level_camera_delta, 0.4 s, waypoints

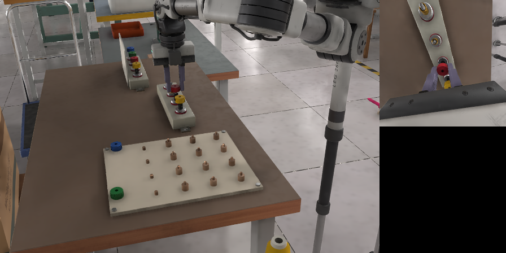R -61 452 1124, 0 100 0, 99 0 16, 26. Base. Camera 527, -2 46 89, 100 4 0

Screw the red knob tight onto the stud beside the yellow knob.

R500511500500498500494 B500500500
